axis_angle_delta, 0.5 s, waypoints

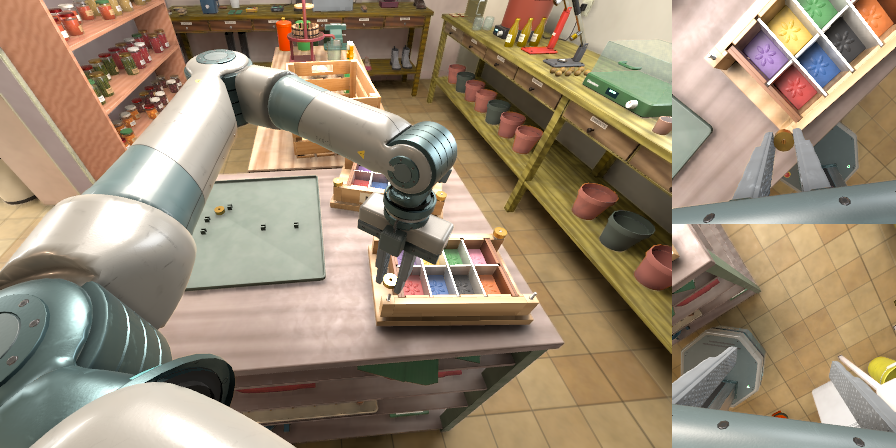R 432 -380 1031, 0 0 -100, 0 -100 0, 128. L 435 139 965, 0 1 -100, 0 -100 -1, 26. Base. Head 34 45. Camera 122 44 1420, 58 40 -71, 56 -83 0

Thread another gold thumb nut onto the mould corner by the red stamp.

right position: 0.0 0.0 0.0; rotation: -0.40 -0.92 0.01 0.1
left position: -0.5 -0.8 0.0; rotation: -0.13 -0.04 0.99 2.9; gripper: 0.0
base: 0.0 0.0 0.0
